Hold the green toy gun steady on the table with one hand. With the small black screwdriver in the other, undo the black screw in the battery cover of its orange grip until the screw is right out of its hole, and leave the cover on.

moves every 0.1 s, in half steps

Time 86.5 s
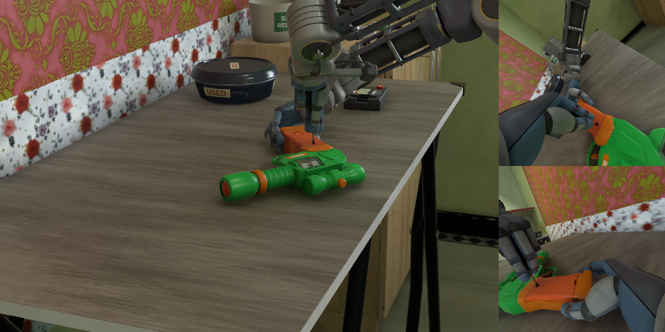C519 R515605586508545411400500491044t512510604i520567606m505567605r491537546e606554603 L521593567497599510497510401000t514460604i522455606m505458605r491463547e588519506

L502506498t500489496
Lt500488495i497509496m500505498
Li497508497
Li497507497
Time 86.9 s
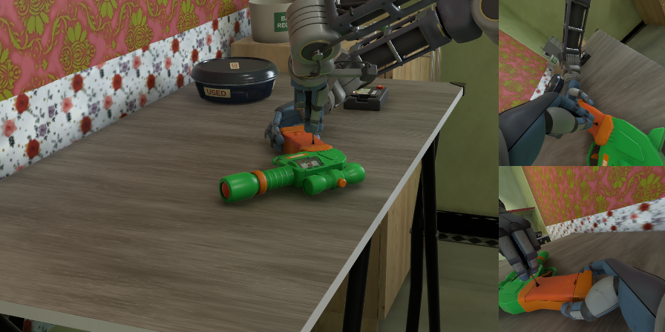C519 R515605586508545411400500491044t513511604i520567605m505567605r491537546e606554602 L521593567497599510497510401000t514459604i521457606m505458605r491463547e588519506

hold
Le493504488
Lm499506497
L504510498e493506488
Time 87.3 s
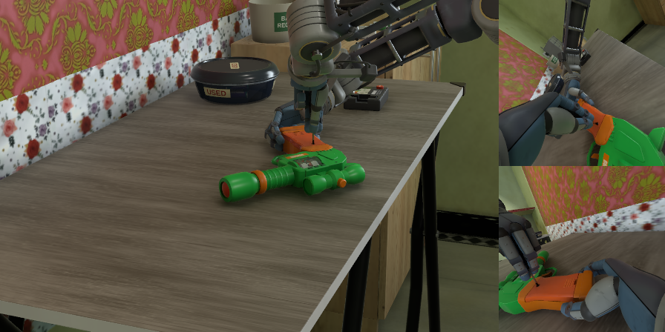C519 R515605586508545411400500491044t513511604i520567605m505567605r491537546e606554603 L521593567497599510497510401000t514459604i521456606m506458605r491463547e587519505

L504516498498500500500
L504526498
L506534496498498500500
L508538495498480498500
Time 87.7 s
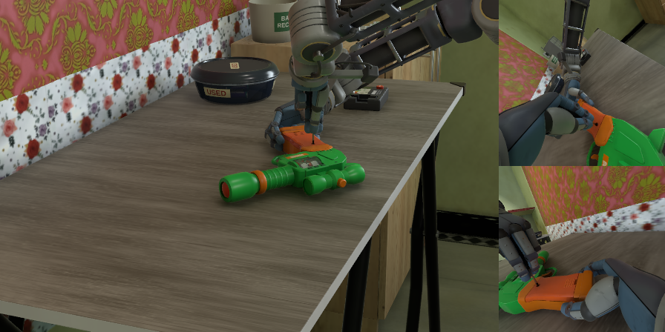C519 R515605586508545411400500491044t513511604i520567605m505567605r491537546e606554602 L521593567496599511498511401000t513459604i521456606m505459605r491463547e587519503

L510542495498460498500
L510542495496450498500
L510542497496448496500
L510542497496446496500
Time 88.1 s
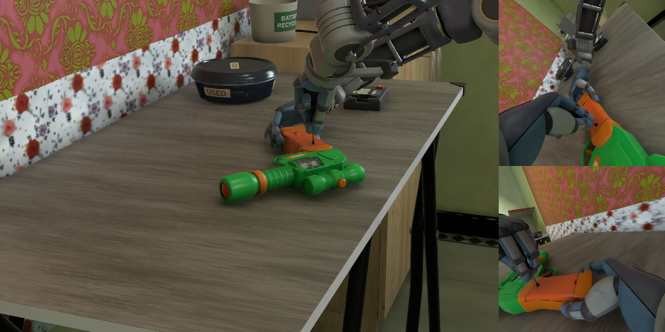C519 R515605586508545411400500491044t513511604i520567605m505568605r491537546e606555602 L522593568492599510531512406000t513460604i520457606m505458605r491463547e593510504

L510542495496446496500
L508542495496448496500
L508542497496448496500
L510544497496446496500
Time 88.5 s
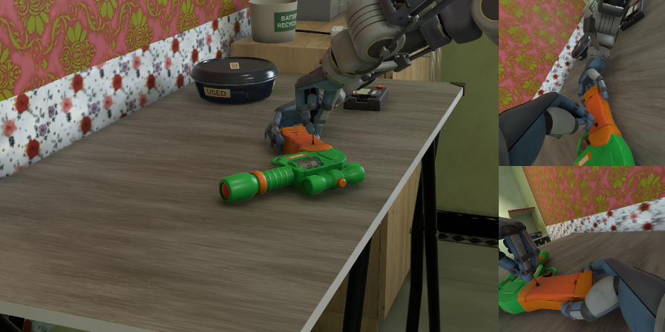C519 R515605586509545411400500491044t513511604i520567605m505568605r491537546e606555602 L522593568490599507565512425000t513460604i520457606m505458605r491463547e600505510

L508544497496446496500
L508546495496448496500
L508546495496446494500
L508546495496446494500e572566633
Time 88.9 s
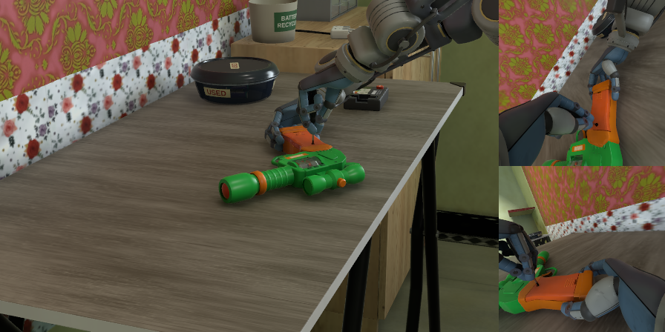C519 R515605586509545411400500491044t513511604i520567605m505568605r491537546e606555602 L523593569488599503589512456000t513460604i520457606m505458605r491463547e614506530

L508546497496446496500e571588629
L506546498496446496500e567610620
L506544498496446494500e558626604
L508544497496446494500e540628581
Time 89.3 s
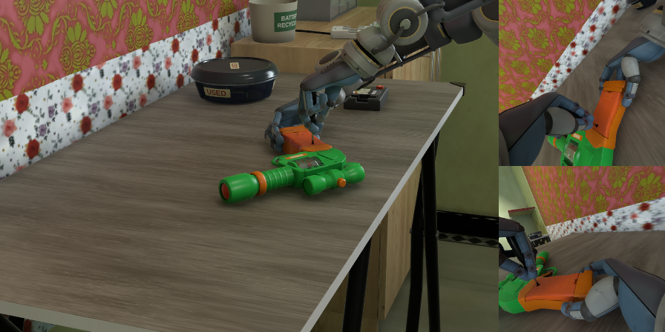C519 R515605586509545411400500491044t513511604i520568605m505568605r491537546e606555602 L522593569488599499599511494000t513460604i520457605m505459605r491463547e629523553

L508542497496448494500e520612555
L508542495496466496500e504570528
L506542494496486496500e497540512
Rm500491498 Le494526506
